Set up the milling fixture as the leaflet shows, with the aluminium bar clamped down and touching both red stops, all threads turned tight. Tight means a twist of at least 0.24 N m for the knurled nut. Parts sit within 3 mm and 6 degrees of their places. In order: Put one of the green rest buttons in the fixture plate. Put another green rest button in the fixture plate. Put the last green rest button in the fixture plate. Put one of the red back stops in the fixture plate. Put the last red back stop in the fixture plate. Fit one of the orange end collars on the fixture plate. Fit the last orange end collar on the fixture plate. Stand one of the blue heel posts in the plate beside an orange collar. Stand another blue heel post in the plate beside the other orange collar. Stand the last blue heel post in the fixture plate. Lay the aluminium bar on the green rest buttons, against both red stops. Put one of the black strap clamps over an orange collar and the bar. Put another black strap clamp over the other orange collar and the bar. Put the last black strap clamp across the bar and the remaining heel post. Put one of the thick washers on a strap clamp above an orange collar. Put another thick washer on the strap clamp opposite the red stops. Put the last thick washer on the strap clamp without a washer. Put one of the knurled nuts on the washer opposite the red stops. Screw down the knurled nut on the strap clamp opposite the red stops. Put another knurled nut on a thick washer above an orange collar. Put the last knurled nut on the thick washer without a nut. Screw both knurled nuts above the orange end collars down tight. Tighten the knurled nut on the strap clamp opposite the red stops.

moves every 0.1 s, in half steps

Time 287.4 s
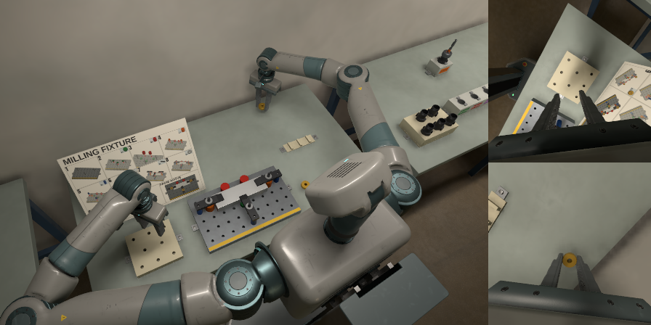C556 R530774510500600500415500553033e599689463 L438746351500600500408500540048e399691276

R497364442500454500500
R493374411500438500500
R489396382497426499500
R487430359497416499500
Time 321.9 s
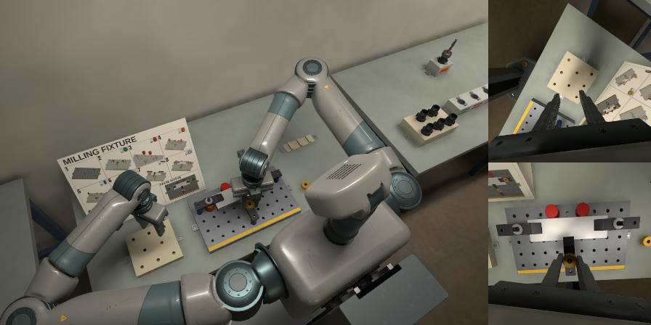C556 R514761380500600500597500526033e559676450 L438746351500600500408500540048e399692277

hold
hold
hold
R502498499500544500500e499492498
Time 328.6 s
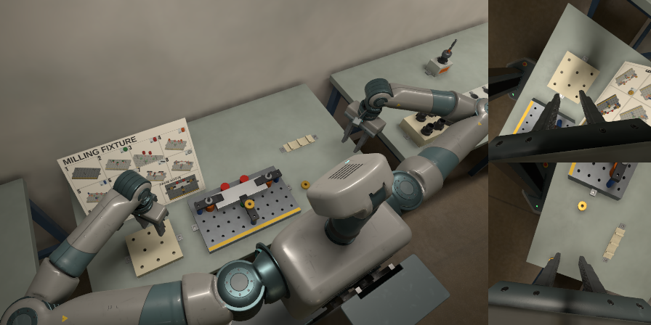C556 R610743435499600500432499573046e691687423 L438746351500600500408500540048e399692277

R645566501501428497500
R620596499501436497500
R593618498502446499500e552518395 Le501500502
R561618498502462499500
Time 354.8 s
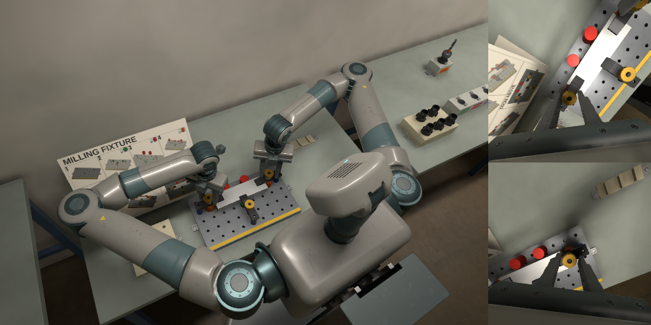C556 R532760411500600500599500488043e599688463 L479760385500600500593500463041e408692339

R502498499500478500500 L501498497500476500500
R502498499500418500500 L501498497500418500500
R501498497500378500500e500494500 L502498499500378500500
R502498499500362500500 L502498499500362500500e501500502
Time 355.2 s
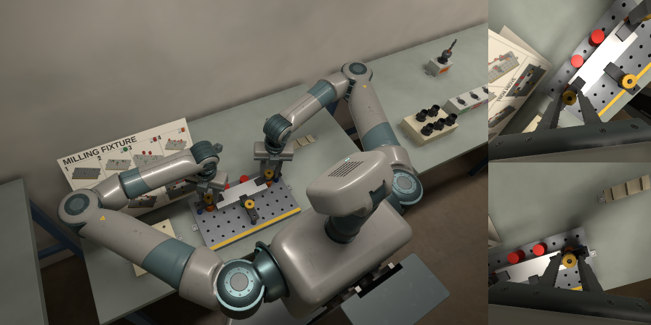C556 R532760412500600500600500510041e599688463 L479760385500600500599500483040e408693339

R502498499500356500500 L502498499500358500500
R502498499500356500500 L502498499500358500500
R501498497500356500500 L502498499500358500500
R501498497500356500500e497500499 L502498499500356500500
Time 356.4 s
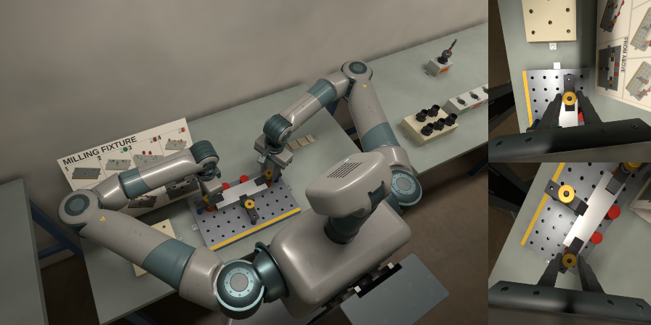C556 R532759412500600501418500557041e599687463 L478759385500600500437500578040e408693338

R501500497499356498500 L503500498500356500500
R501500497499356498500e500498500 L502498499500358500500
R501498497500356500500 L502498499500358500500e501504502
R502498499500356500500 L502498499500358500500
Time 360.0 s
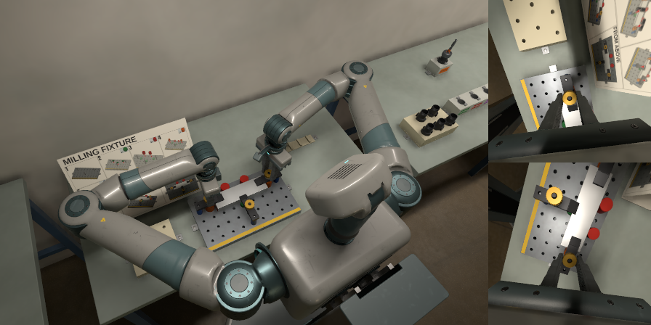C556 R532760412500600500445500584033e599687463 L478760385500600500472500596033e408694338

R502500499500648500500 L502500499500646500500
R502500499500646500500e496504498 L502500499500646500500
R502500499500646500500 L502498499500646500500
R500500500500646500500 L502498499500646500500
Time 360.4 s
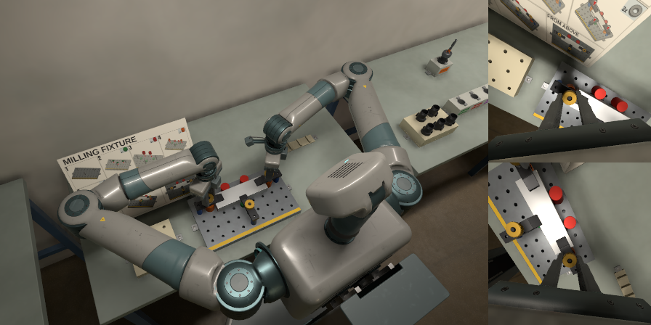C556 R532760411500600500525500597033e599688463 L479760385500600500551500586033e408693338

R500500500500646500500e500502500 L502498499500646500500e501494502
R500500500500646500500 L502500499500648500500
R500500500500646500500 L502500499500648500500
R500500500500646500500e500504500 L502500499500646500500
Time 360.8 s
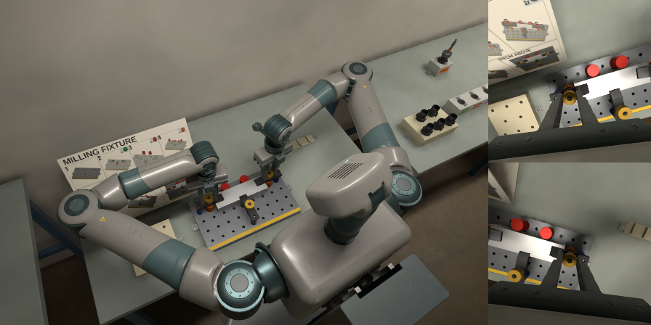C556 R532760411500600500582500557033e599688463 L478760385500600500595500531033e408693338

R500500500500646500500 L502500499500646500500
R500500500502640499500 L502498499500638500500
R502500499502602499500e497500499 L502498499500600500500
L502498499500556500500
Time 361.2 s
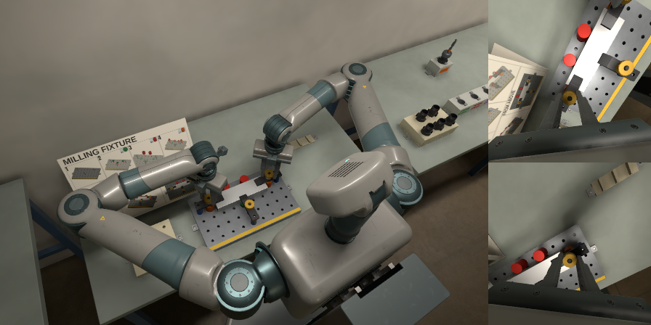C556 R532760411500600500596500473033e599689463 L478760385500600500585500447033e408692338

hold
R503500501500506500500
hold
hold
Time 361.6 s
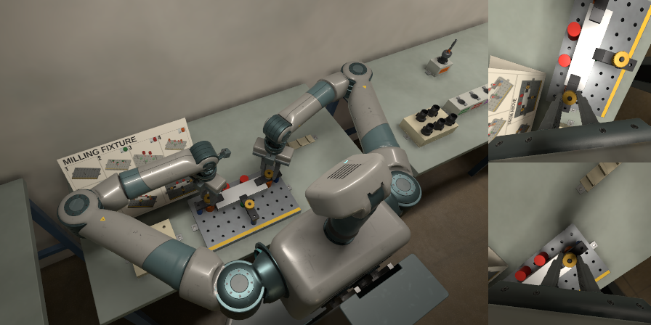C556 R532760411500600500593500464033e599688463 L478760385500600500580500440033e408693338

hold
R502500499500500500510 L502498499500500500510
R502500499500498500507 L502498499500500500507
R502498499
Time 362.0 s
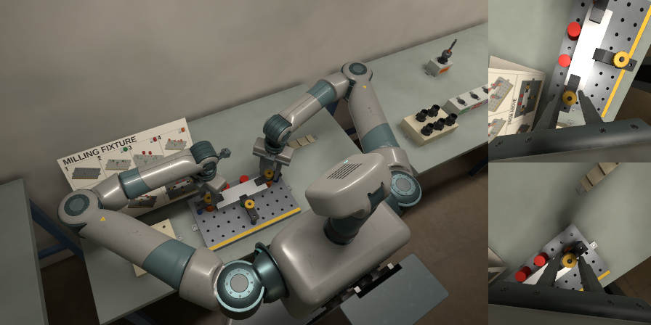C556 R532760412500600500593500464042e599688463 L478760385500600500580500440041e408693338

hold
R502496499500476500500 L502498499501476502500
R502498499500432500500 L502500499501432502500e502498503
R502498499500390500500 L502500499500390500500
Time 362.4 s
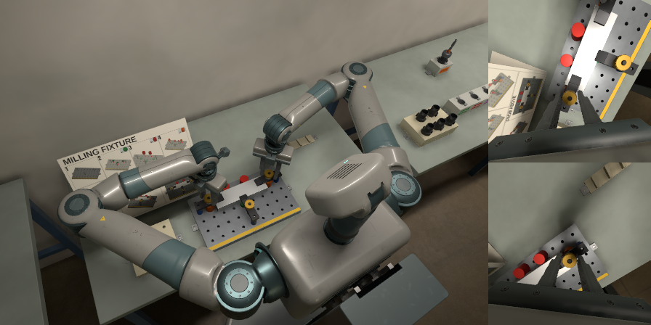C556 R532760412500600500597500476040e599688463 L478760385500600500586500450040e408693339

R502500499500366500500 L502500499500366500500
R501500497500356500500 L502500499500358500500
R501498497501354502500e500498500 L502498499500356500500e501500502
R502498499501354502500 L502498499500354500500
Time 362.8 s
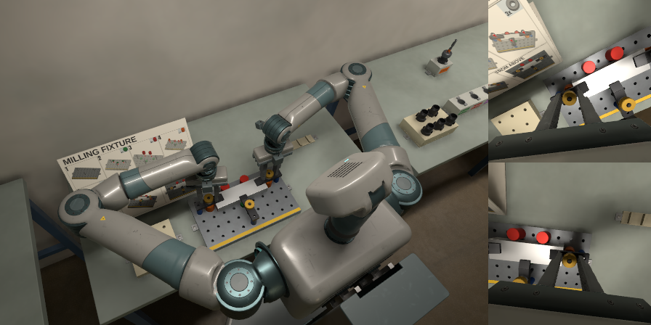C556 R532760412501600500586500551040e599688463 L479760385500600500597500524040e408693339

R502498499500354500500 L501498497500354500500
R502498499500354500500e503498501 L502498496500354500500
R501498497500354500500 L503498498500354500500
R502498499500354500500 L502498499500354500500
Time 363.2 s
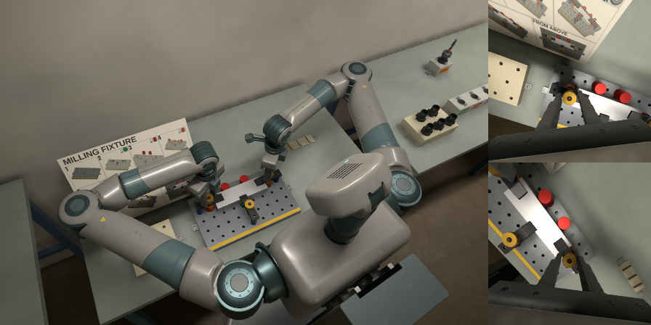C556 R532760412500600500521500598040e599688463 L479760385500600500548500588040e408694338

R502498499500354500500e503498501 L502496499500354500500e500496500
R502498499500354500500 L502498499498354501500
R502500499499354498500 L502498499498354501500
R501500497499354498500e501500502 L502500499500354500500
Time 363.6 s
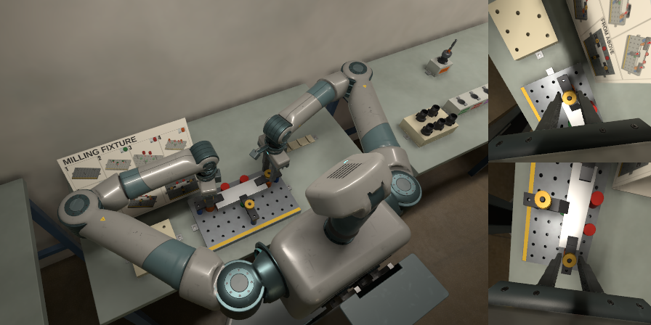C556 R532760412500600501443500582040e599687463 L479760385500600500469500595040e408693339

R501500497499354498500 L502500499500354500500
R501498497498354501500 L501498497500354500500
R501498497498352501500e506498501 L501498497500354500500
R502498499500352500500 L502498499500354500500
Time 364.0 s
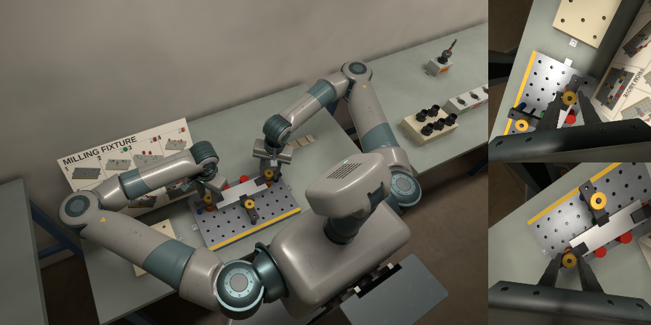C556 R532760411500600500401500513040e599688463 L479760385500600500409500542040e408694338

R502498499500354500500 L502498499500354500500
R502498499500354500500 L502498499500354500500
R502498499500354500500e500498500 L502498499500354500500e502502503
R502500499500354500500 L502498499500354500500
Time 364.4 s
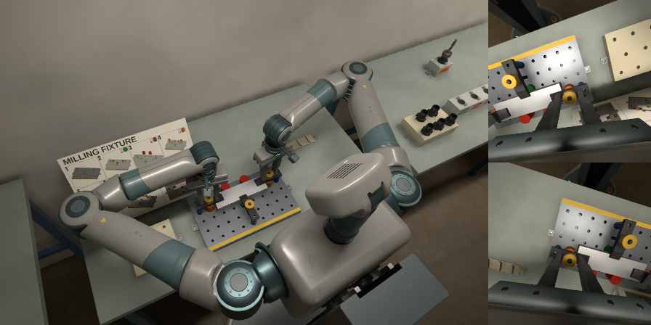C556 R532760412500600500417500444040e599687463 L478760385500600500404500471040e408695338

R502500499500354500500 L502498499500354500500
R502500499500354500500e500500500 L502500499500354500500
R502498499500354500500 L502500499500354500500
R502498499500378500500 L502498499500378500500
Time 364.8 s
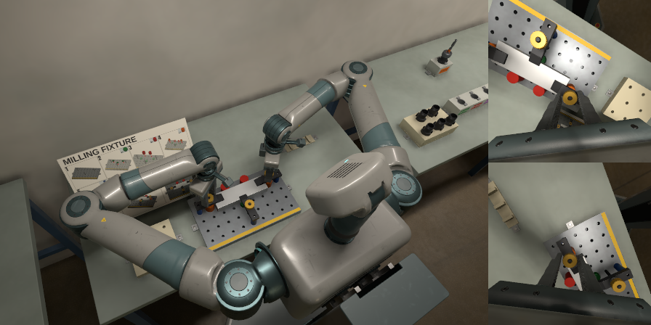C556 R532760412500600500495500400040e599687463 L479760385500600500466500406040e408695339

R502498499500422500500 L501498497500422500500
hold
R501498497 L501498497500488500500
R501498497500498500460 L503498498500498500460
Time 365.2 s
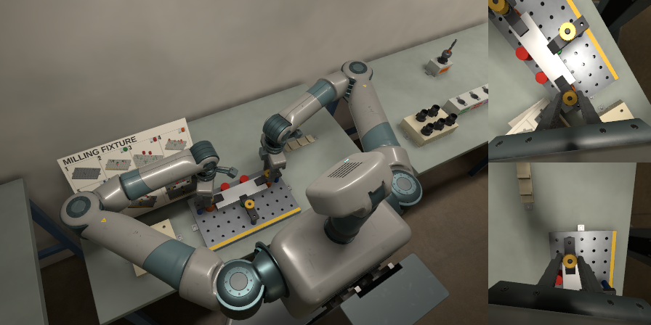C556 R532760412500600500528500404040e599687463 L478760385500600500499500400040e408696339

hold
hold
hold
R502498499501524502500 L502498499502524499500
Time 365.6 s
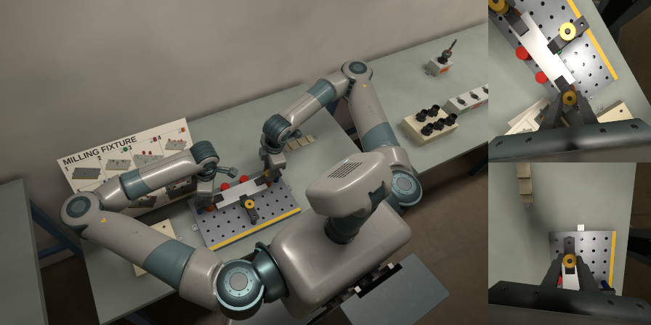C556 R532760411500600500528500404033e599687463 L478760385500600500499500400033e408696339

R502498499501568502500e500498500 L502498499502568499500e499494498
R502498499501610502500 L502498499500610500500
R502500499500634500500 L502500499500634500500
R502500499502642499500e501498502 L502500499500644500500
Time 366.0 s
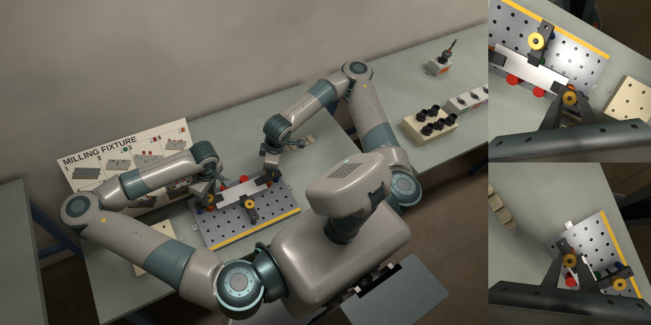C556 R532760411500600500471500404033e599687463 L478760385500600500444500417033e408695338

R502500499502646499500 L502500499500646500500e501498502
R502500499502646499500 L502500499500646500500
R502500499500646500500 L502500499500646500500
R502498499500646500500 L502500499500646500500
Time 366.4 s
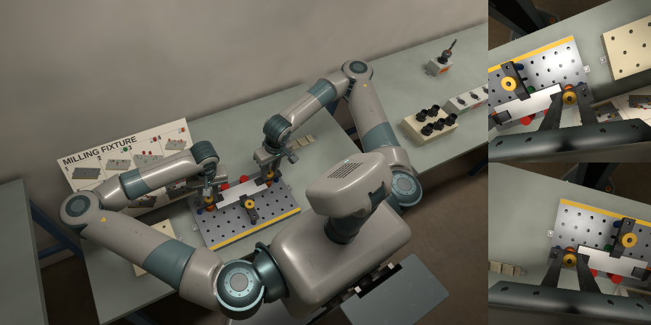C556 R532760411500600500410500456033e599686463 L478760385500600500401500484033e408694339

R502498499500646500500 L502500499500646500500
R502498499500646500500e500504500 L502500499500646500500e496496498
R502498499500646500500 L502500499500646500500
R502498499500646500500 L502500499500646500500
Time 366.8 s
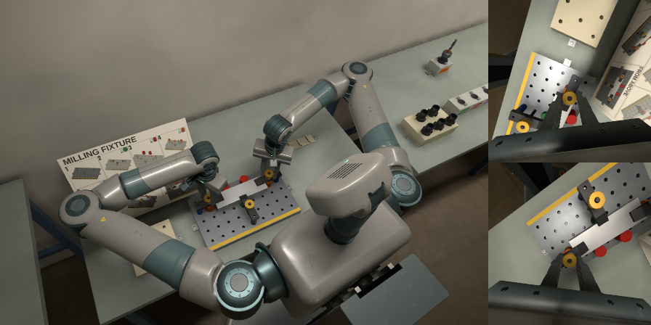C556 R532760411500600500407500536033e599687463 L478760385500600500421500562033e408694339

R502498499500646500500e499502498 L502500499500646500500
R502498499500648500500 L502500499500646500500e499500498
R502498499500648500500 L502500499500646500500
R502498499500646500500 L502500499500646500500
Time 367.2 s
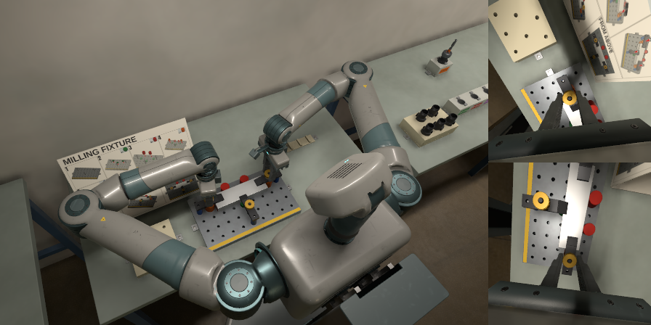C556 R532760411500600500454500589033e599687463 L479760385500600500482500598033e408694339

R502498499500646500500 L502500499500646500500
R502498499500646500500 L502500499500646500500
R502498499500646500500e496502498 L502500499500648500500
R502498499500646500500 L502500499500648500500
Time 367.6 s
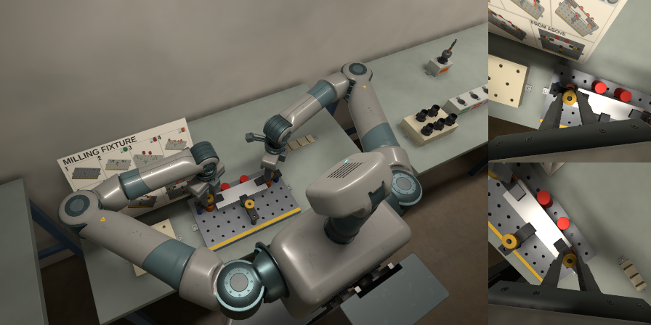C556 R532760411500600500543500590033e599688463 L479760385500600500568500574033e408694338

R502498499500646500500 L502500499500646500500e500494500
R502498499500646500500 L502500499498646501500
R502498499500646500500e500500500 L502500499500646500500
R502498499500646500500 L502500499500646500500
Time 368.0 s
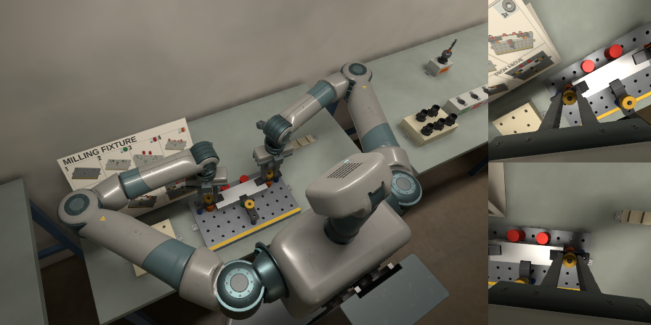C556 R532760411500600500595500530033e599689463 L478760385500600500600500500033e408693338

R502498499500646500500 L502500499500646500500
R502498499500622500500 L502498499500622500500
R502498499500578500500 L502498499500578500500
hold
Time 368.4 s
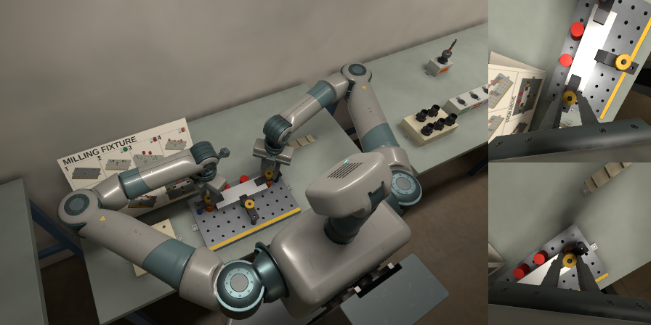C556 R532760411500600500595500468033e599689463 L478760385500600500581500442033e408692338

R502498499500512500500
hold
hold
R502498499500500500510 L502498499500500500510
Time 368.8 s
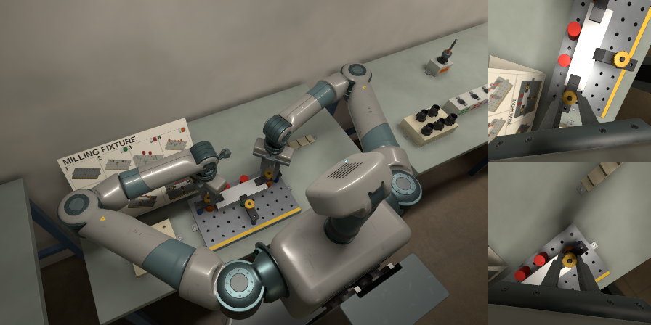C556 R532760411500600500594500466033e599689463 L478760385500600500580500440033e408693338

R502498499500500500507 L502498499500500500507
hold
hold
R502500499500492500500e503494501 L502500499500494500500
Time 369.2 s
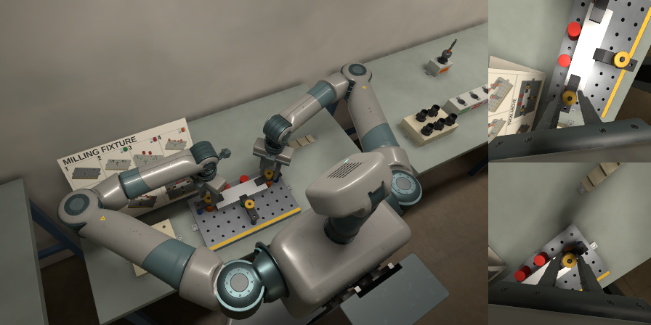C556 R532760412500600500594500466040e599689463 L478760385500600500580500440040e408692338

R502500499500454500500 L502500499500456500500e501496502
R502498499500410500500 L502498499500410500500
R501496497500376500500 L502496499500374500500
R501498497500360500500 L502498499500360500500
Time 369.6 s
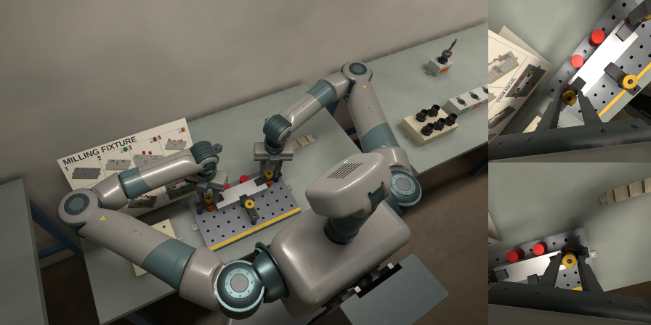C556 R532760412500600500599500513040e599688463 L479760385500600500599500484040e408692338

R501500497500356500500e497500499 L502500499501356502500
R502500499500354500500 L502500499501354502500
R502498499500354500500 L503498498500354500500
R502498499500354500500e500498500 L503498498500354500500
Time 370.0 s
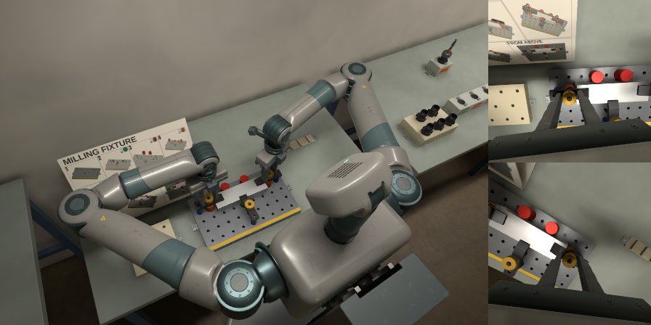C556 R532760412500600500558500582040e599688463 L479760385500600500579500561040e408693339

R502498499500354500500 L501498497500354500500
R502498499500354500500 L502498499500354500500
R502500499498354501500e504498499 L502498499500354500500
R502498499498354501500 L502498499500354500500e501500502
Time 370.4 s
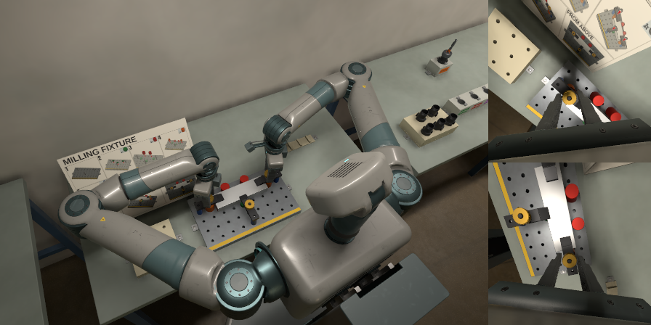C556 R532760412500600500480500598040e599688463 L479760385500600500509500600040e408694338

R502498499500354500500 L501498497500354500500
R501498497500354500500 L501498497500354500500
R501498497500354500500 L501498497500354500500
R501500497500354500500e500498500 L502498499500354500500
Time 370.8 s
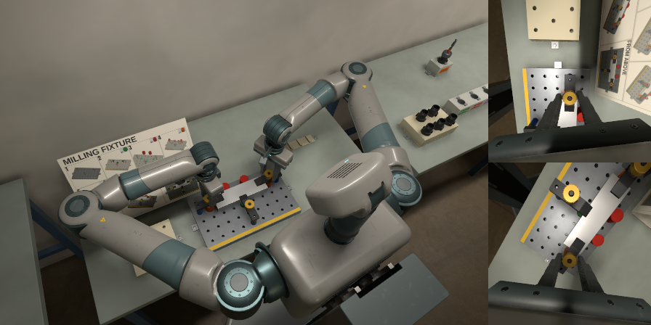C556 R532760412500600500414500552040e599688463 L479760385500600500433500574040e408694338

R502500499500354500500 L502500499500354500500
R502498499500354500500 L502500499500354500500
R502498499500354500500 L502500499500354500500e501504502
R502498499500354500500 L502498499500354500500
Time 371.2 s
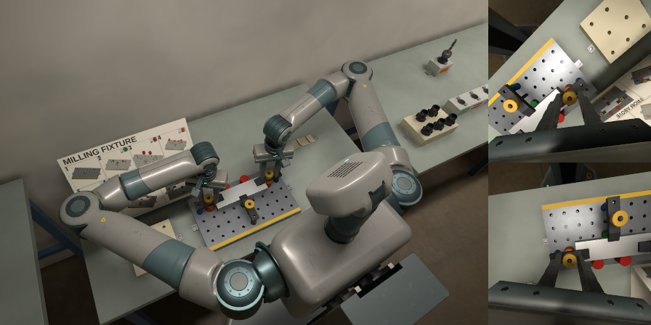C556 R532760412500600500404500472040e599687463 L479760385500600500400500502040e408695338

R502498499500354500500 L502498499500354500500
R503500498500354500500 L502498499500354500500
R502498499500354500500e497496499 L502498499500354500500e498502501
R502498499500354500500 L502498499500354500500
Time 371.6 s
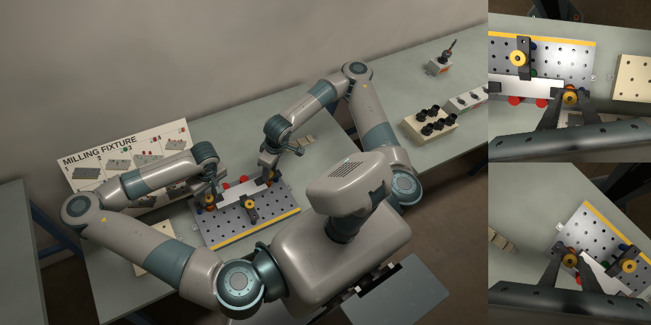C556 R532760412500600500446500416040e599688463 L479760385500600500424500435040e408695339

R501498497500354500500 L502498499502354499500
R501498497500362500500 L502498499502362499500
R502498499502400499500e498496501 L502498499500400500500
L501498497500444500500
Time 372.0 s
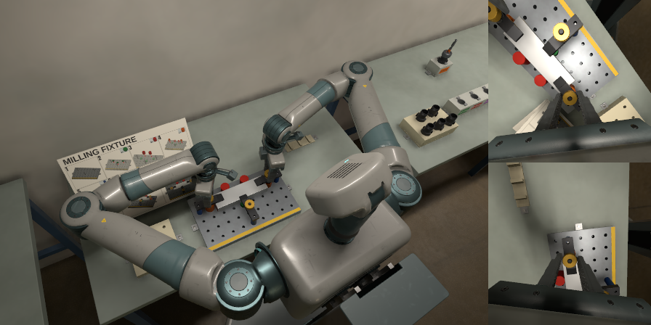C556 R532760412500600500524500403040e599687463 L479760385500600500494500400040e408696339

hold
R501498497500494500460 L501498497500494500460
R501498497
hold
hold
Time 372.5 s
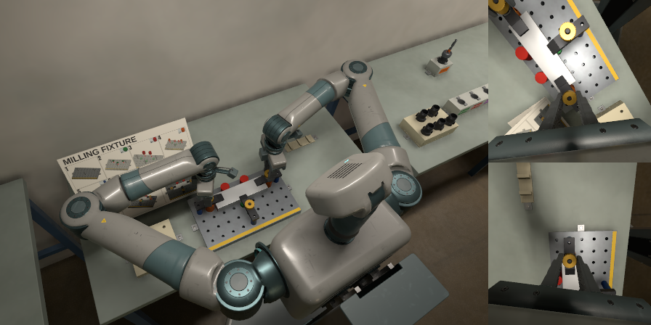C556 R532760412500600500528500404033e599686463 L478760385500600500499500400033e408696338

R502498499500508500500 L502498499500508500500
R502498499500546500500 L502498499500546500500
R502498499500590500500 L502498499500590500500
R502498499501626502500e503504501 L502498499500626500500e501496502
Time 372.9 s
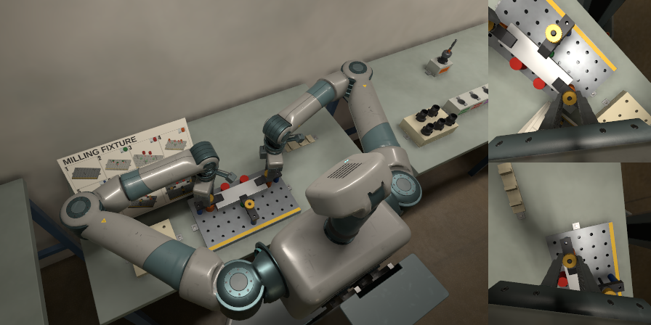C556 R532760411500600500500500400033e599687463 L478760385500600500471500404033e408696338

R500498500501640502500 L502498499500640500500
R500498500501644502500 L502498499500644500500
R500498500500646500500e503500501 L502498499500646500500
R500498500500646500500 L502498499500646500500e500496500
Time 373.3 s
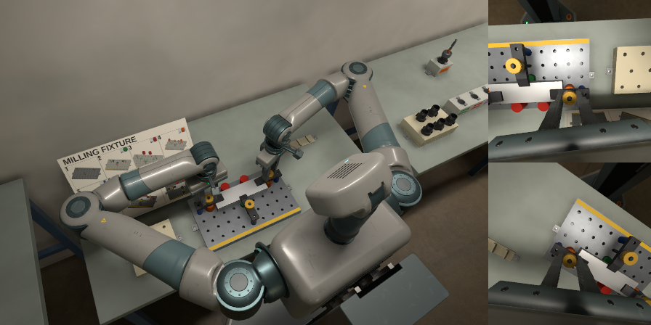C556 R532760411500600500427500431033e599687463 L478760385500600500411500455033e408695338

R500498500500646500500 L502498499500646500500
R500498500502646499500 L502498499500646500500
R500498500502646499500 L502498499500646500500
R502498499502648499500e498504501 L502498499500646500500e501494502
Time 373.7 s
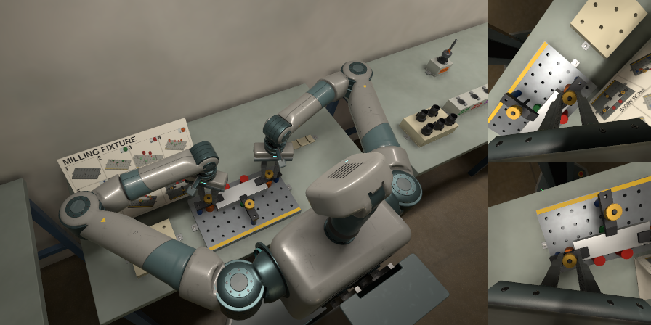C556 R532760411500600500400500506033e599687463 L478760385500600500406500535033e408695338

R502498499502648499500 L502498499500646500500
R502498499500646500500 L502498499500646500500
R502498499500646500500e503500501 L502498499500646500500
R502498499500646500500 L502498499500646500500
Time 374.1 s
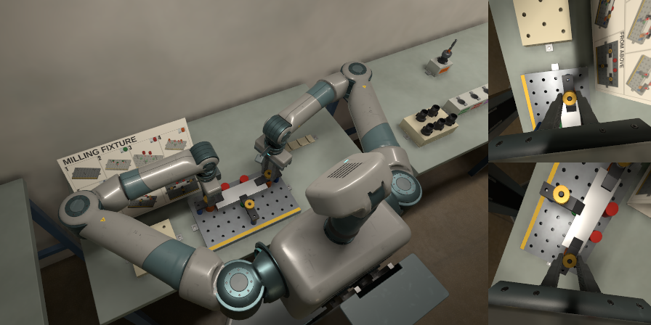C556 R532760411500600500437500578033e599688463 L478760385500600500462500593033e408694338

R502498499500646500500 L502498499500646500500
R502498499500646500500 L502498499500646500500e501492502
R502498499502646499500 L502498499500646500500
R502498499502646499500e498502501 L502500499500648500500
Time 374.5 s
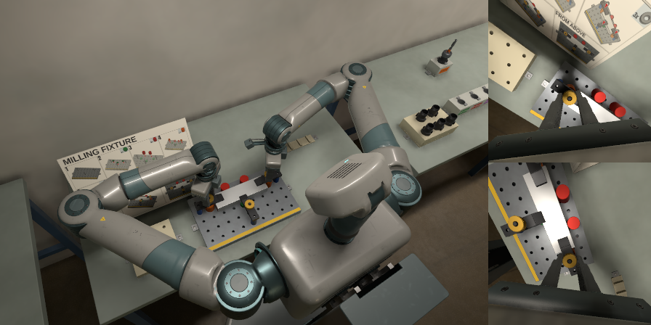C556 R532760411500600500504500600033e599689463 L478760385500600500532500595033e408693338

R502498499502646499500 L502500499500648500500
R502498499502646499500e497498499 L502500499500646500500
R502498499502646499500 L502500499500646500500
R502498499502646499500 L502498499500646500500
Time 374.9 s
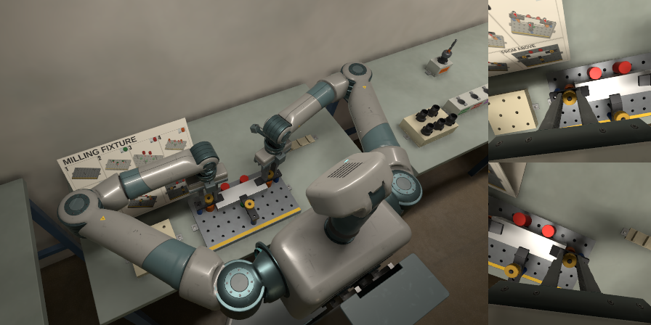C556 R532761412500600500582500557033e599689463 L478760385500600500595500531033e408693338

R502498499502646499500e501500502 L502498499500646500500
R502500499502646499500 L502500499500646500500
R502500499502640499500 L502498499500638500500
R502498499502602499500 L502498499500602500500
